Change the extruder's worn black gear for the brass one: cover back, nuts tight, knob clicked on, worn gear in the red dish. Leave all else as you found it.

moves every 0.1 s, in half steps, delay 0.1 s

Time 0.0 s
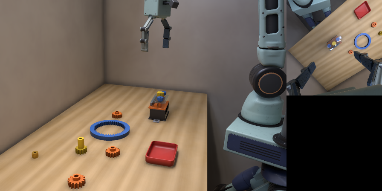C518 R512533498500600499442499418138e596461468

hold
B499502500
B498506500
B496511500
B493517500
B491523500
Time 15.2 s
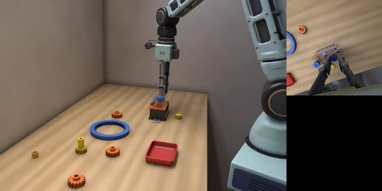C518 R522573500500600500531500595024e567467433

R500498500500402500500
R500498500500392500500
R500498500500390500500
R500498500500390500500
R500498500500388500500
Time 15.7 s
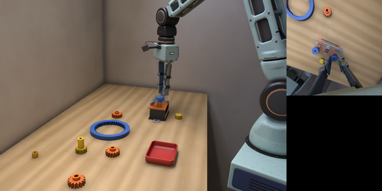C518 R522573500500600500441500581024e570466435

R500498500500388500500
R500498500498390500500
R500498500500390498500
R500498500500388498500
R500498502500388498500
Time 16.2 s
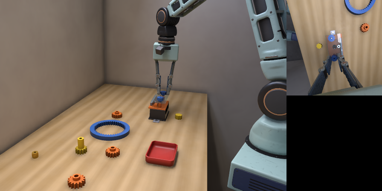C518 R522573500500600500400500500024e572466436

R500498502500390498500
R500498502500390498500
R500498500500390498500
R500498500500390498500
R500498500500390500500
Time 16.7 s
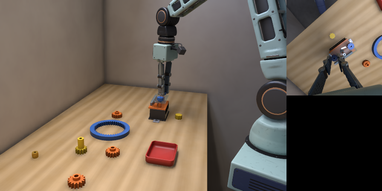C518 R522573500500600500460500409024e575466438

R500498500500390500500
R498498500500390500500
R498498500500388500500
R500498500500388498500
R500498500500390498500
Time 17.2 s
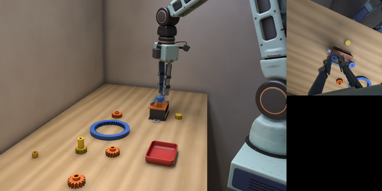C518 R522573500500600500550500413024e576466440

R500498500498390500500
R500498500498390498500
R500498500500396498500
R500498500500410498500
R500498500500446498500
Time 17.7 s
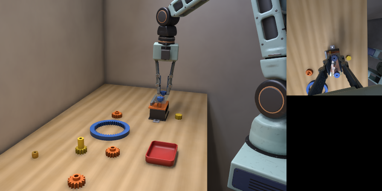C518 R522573500499600500600501506024e579466442

R500498500500482498500
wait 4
R500496500
hold
hold
R500496500500538500510
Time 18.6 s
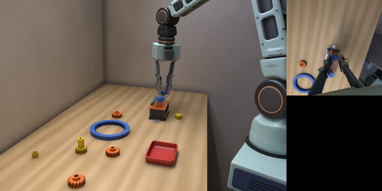C518 R522573500500600500598500521024e579466442

R500496500500576500508
R500498500500596498500
R500500500500606498500
R500502498500610500500
R502500498500610500500
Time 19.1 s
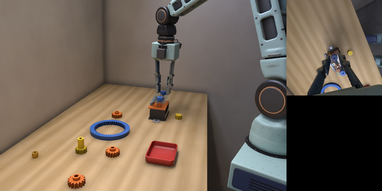C518 R522572500500600500578500438032e577466440

R502500500500612500500
R500500500500610500500
R500500500500610500500
R500500500502610500500
R500500500502610500500
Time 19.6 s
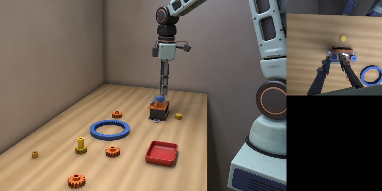C518 R522572500500600500486500401032e575466439

R500500500500612500500
R500500500500612500500
R500502500500610500500
R500500500500610500500
R500500500500610500500
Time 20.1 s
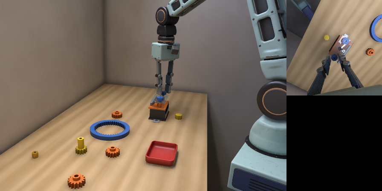C518 R522572500500600500411500454032e573466437

R500500500502610500500
R500500500502610500500
R498500500500610502500
R500500500500612502500
R500500500500612500500
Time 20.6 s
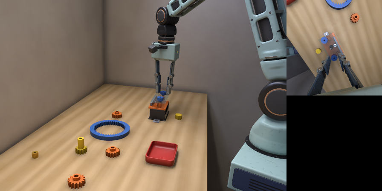C518 R522572500500600500422500562032e571466435

R500500498500610500500
R500500500500610500500
R500500500500610500500
R500500500500602498500
R500500500500588498468
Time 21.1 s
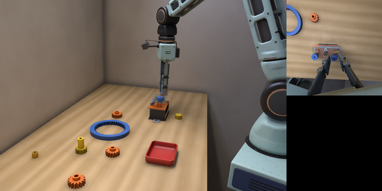C518 R522572500500600500512500599032e568466433

R500500500500554500500
R500500500500516500500
R500500500500468500500
R500500500500426500500
R500500500500402500500
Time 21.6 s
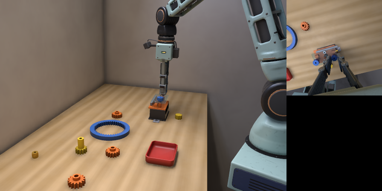C518 R522572500500600500509500600024e568466433

R500500500500392500500
R500500500500390500500
R500500500500390500500
R500500500500390500500
R500500500500388500500
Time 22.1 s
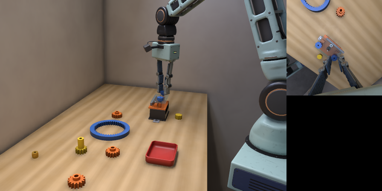C518 R522572500500600500419500559024e571466435

R500500500500388500500
R500500500498390500500
R500500500498390500500
R500500500500388500500
R500500500500390500500
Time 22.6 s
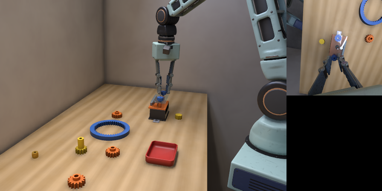C518 R522572500500600500409500459024e573466437

R500500502500390500500
R500500502500388500500
R500500502500390498500
R500500500498390498500
R500500500498388500500
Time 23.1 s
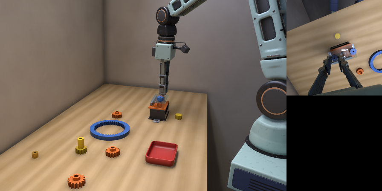C518 R522572500500600500489500401024e575466439

R500500500500388500500
R500500500500390500500
R500500500498390500500
R500500500498390498500
R500500500500390498500
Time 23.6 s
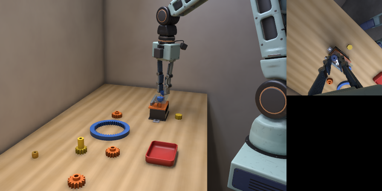C518 R522572500500600500574500433024e577466440

R500500500500390498500
R500500500498396498500
R500500500498410498500
R500500500500446498500
hold
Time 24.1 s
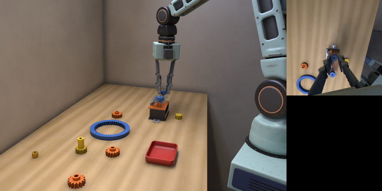C518 R522572500499600500598501520024e579466442

hold
hold
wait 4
R500502500500536498510
R500502500500576498508
R500502500500598500500
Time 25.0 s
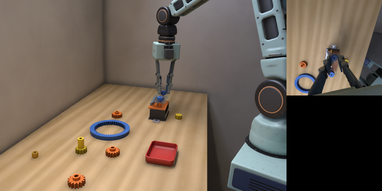C518 R522572500499600500599501511024e579466442

R500500500500606500500
R500498500500610500500
R500500500500610500500
R500500500500610500500
R500500500500612500500
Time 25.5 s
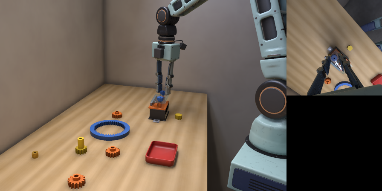C518 R522572500500600500556500417032e576466440

R500500500500612500500
R500500500500610500500
R500500500500610500500
R500500500500610500500
R500500500500610500500
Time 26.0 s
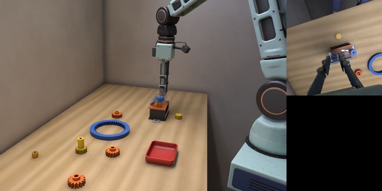C518 R522572500500600500456500410032e574466438

R500500500500610500500
R500500500500610500500
R500500500500612500500
R500500500500612500500
R500500500500610500500
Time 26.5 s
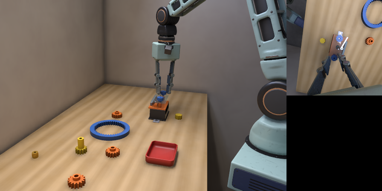C518 R522572500500600500400500494032e572466436

R500500500500610500500
R500500500500612500500
R500500500500610500500
R500502500500610500500
R500502500500610498500
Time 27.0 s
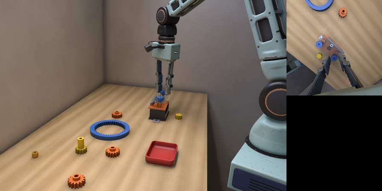C518 R522572500500600500444500583032e570466434

R500500500500610498500
R498500500502602500500
R500500500502588500468
R500500500500556500500
R500500500500516500500
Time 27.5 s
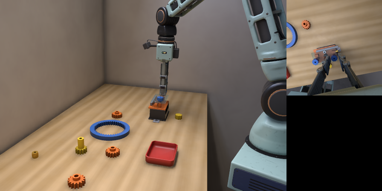C518 R522572500500600500526500596031e567466433

R500500500500466500500
R500500500500426500500
R500500500500402500500
R500500500500394500500
R500500500500390500500
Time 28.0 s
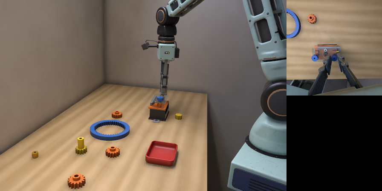C518 R522572500500600500479500598024e569466434

R500500500500388500500
R500500500500390500500
R500500500498388500500
R500500500498390500500
R500498500500388500500
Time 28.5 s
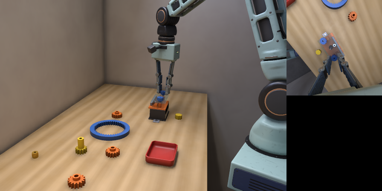C518 R522572500500600500405500531024e572466436

R500498500500388500500
R500498500500390498500
R500498500500390498500
R500498502500390500500
R500498500500390500500
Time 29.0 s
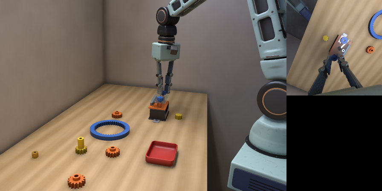C518 R522572500500600500419500441024e574466437

R500498500500388498500
R500498500500388498500
R500498500500388500500
R500498500500390500500
R500498500500390500500
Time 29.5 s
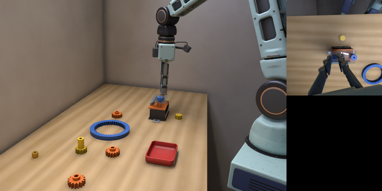C518 R522572500500600500511500401024e576466439

R500498500500388500500
R500498500500390498500
R500498500500390498500
R500498500500390500500
R500498500498396500500
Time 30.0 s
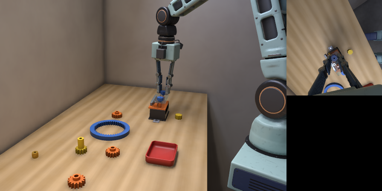C518 R522572500500600500591500459024e578466441

R500498500500410498500
R500498500500444498500
hold
hold
hold
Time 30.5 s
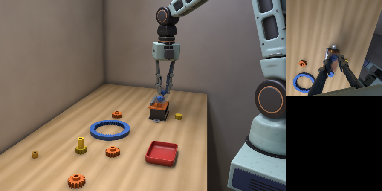C518 R522572500500600500598500522024e579466442

hold
hold
R500496500
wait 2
R500496500500538500510
R500496500500576500508
R500496500500596500500
R500500500500606500500
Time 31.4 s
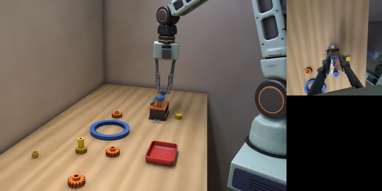C518 R522571500499600500597501475032e578466441

R500502500500612500500
R500502500500610500500
R500500500500612500500
R500500500500612500500
R500500500500610500500
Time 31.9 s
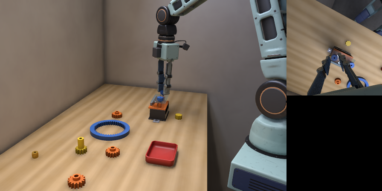C518 R522572500500600500536500407032e576466439

R500500500500610500500
R500500500500610500500
R500500500500610500500
R500500500500610500500
R500500500500610500500
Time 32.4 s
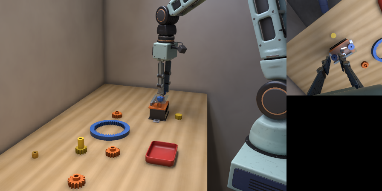C518 R522572500500600500430500428032e574466438

R500500500500612500500
R500500500500610500500
R500500500502610500500
R500500498502610500500
R500500498500610500500
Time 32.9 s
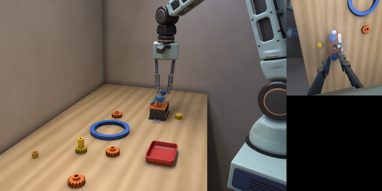C518 R522572500500600500403500524032e572466436

R500500500500612502500
R500502502500610500500
R500500500500610500500
R500500500500610500500
R500500500502610500500
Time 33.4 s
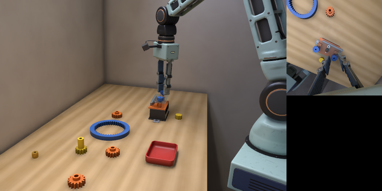C518 R522572500500600500472500596032e569466434

R500500500500602500500
R500500500500588500468
R500500500500556500500
R500500498500516500500
R500500500500466500500
